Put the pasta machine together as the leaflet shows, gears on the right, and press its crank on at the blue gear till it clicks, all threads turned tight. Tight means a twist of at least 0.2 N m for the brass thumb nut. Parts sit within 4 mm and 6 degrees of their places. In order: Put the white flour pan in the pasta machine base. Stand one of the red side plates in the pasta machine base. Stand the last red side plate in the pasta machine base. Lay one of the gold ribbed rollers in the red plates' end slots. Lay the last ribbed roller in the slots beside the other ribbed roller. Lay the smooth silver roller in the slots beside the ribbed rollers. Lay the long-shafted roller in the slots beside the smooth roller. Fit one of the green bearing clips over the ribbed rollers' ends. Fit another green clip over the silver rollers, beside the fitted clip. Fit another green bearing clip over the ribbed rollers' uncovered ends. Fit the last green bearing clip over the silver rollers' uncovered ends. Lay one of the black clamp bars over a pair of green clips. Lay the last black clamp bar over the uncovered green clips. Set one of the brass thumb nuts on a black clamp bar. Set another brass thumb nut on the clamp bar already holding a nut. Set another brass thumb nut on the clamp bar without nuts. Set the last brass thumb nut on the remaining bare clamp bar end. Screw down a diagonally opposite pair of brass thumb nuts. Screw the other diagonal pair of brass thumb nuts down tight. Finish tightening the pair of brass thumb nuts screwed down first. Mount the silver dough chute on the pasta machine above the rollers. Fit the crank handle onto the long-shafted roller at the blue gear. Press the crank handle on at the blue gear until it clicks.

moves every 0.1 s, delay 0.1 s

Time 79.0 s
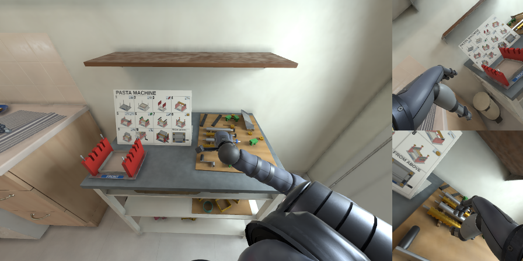C539 R525617371503591542507458590031t515524624i524569625m507570625r490540566l479539559e594607300 L342568321511593536473538412096t515512623i521394624m504394625r487393622l472396602e368565225 E467539

R502513506t500504500i500495500m500497500
R501516507t500505500m500496500e502500497
R500514506t500505500i500494500m500496500
R501508504t500504500i500494500m500496500
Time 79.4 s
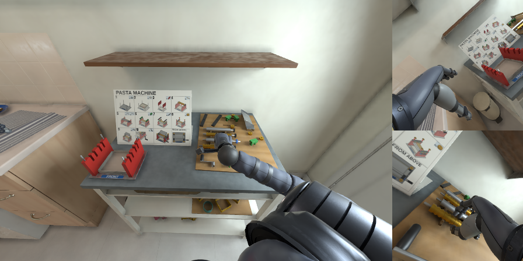C539 R525622374503591542507458590023t515528624i524565626m507567625r490540566l479539559e594607299 L342568321511593536473538412096t515512623i521394624m504394625r487393622l472396602e368565225 E467539

R500503501t500504500i500499500m500496500
Rt500499500m500496500
Rt500503499i499495499m500499500
Rt501509497i499491498m499496498r500501498l500500499
Rt501516495i499489497m499493497r500500497l500500497
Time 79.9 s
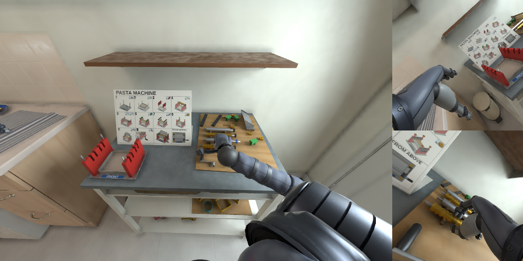C539 R525623375503591542507458590021t515529624i524564626m507564626r490540566l479539559e594607298 L342568321511593536473538412096t515512623i521394624m504394625r487393622l472396602e368565225 E467539

R500499499t501517495i498489497m499493497r500500497
R500494499i498489496r500500497l501500497
R500486499i498488496m500493497r500500497
R497477499499500499500r500500497l501501498
